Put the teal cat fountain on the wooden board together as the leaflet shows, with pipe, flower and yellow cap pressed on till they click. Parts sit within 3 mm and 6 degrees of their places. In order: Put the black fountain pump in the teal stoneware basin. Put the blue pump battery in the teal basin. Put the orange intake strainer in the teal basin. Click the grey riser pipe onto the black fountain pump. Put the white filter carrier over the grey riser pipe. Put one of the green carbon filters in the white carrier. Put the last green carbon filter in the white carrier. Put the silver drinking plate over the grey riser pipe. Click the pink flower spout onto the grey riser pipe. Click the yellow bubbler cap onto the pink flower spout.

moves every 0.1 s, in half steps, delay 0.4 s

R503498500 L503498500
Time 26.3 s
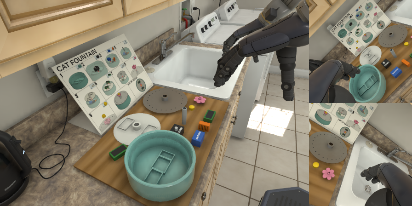C535 R577574426500600500423500564096t515488623i521606624m504606625r487607622l472604602e655526463 L545550332500600500577500436096t515512623i521394624m504394625r487393622l472396602e600552272

hold
Li501500500r500511501l500502501
Li502500500m501500500r500542494l502524507
Li502500500m502500500r502563467l506554496
Lr503550448l507560468
Ll505537455
Ll501510466
Ll500500486
Lr500499495l500499494
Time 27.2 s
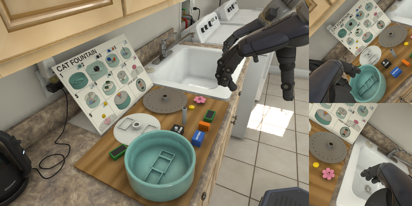C535 R577574426500600500423500564096t515488623i521606624m504606625r487607622l472604602e655526463 L545550332501600500577500436096t515512623i523394624m505394625r489451601l476439605e600552272

B504501500
Lr500500498 B514502500
L501500502r500500499 B527503500
B538504500
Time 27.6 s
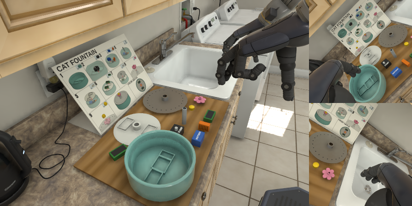C535 R577574426500600500423500564096t515488623i521606624m504606625r487607622l472604602e655526463 L545550332500600500577500436096t515512623i523394624m506394625r490461570l478462563e600552272

B542505499
B541505499
B533504500
B521503500
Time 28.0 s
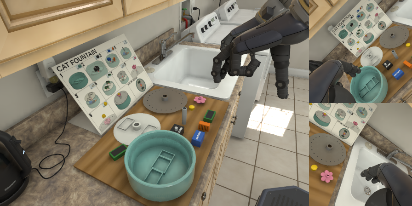C535 R573573428500600500423500564096t515488623i521606624m504606625r487607622l472604602e650526466 L542549334500600501577500436096t515512623i523394624m506394625r490460567l479461560e595552276

B508501500
hold
hold
hold
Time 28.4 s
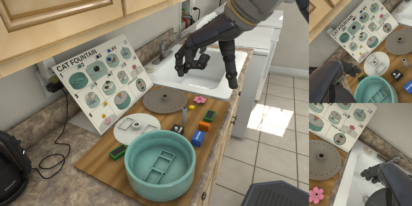C535 R555575440501600500423501564096t515488623i521606624m504606625r487607622l472604602e634526477 L523550347501600500577499436096t515512623i523394624m506394625r490460566l479461560e579552286

hold
hold
hold
hold
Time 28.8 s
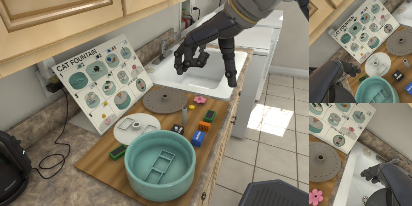C535 R557573439500600500423500564096t515488623i521606624m504606625r487607622l472604602e634525477 L526549345500600500577500436096t515512623i523394624m506394625r490460566l479461560e579552286

R509496498
hold
R504500502 L501502502t500495501i500508501m500505500
R517500505 L499518506t500488501i500515501m500512500
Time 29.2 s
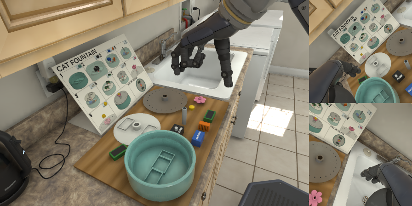C535 R555575440501600500423501564096t515488623i521606624m504606625r487607622l472604602e634526477 L524550347501600500577499436096t515512623i523394624m506394625r490460566l479461560e578552286

R535500508 L500536510500498500500t500488501i501514500m500512500
R557498511 L497554522500496500500t500487500i501511500m500512500
R574496516 L493570536500494500500t500488500i500505500m500512500
R585498520 L490578549501492502500t500489500i500506500m500511500e496542514
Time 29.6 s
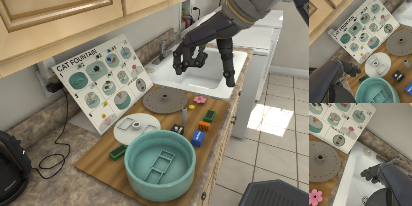C535 R556574440500600500423500564096t515488623i521606624m504606625r487607622l472604602e635526478 L524550346500600500577500436096t515509624i523400625m506397625r490460566l479461560e579553286

R591500522 L486580557500492503500t500495500i500505500m500505500
R594498522 L486578560498492501500t500499500i500501500
R592498519500500500500 L484578561500490500500t500491499i500504500m500504499r500499499l500500499
R586500518e562502533 L483578559501490502500t500501500i500501500m501500500r500499500l501500500
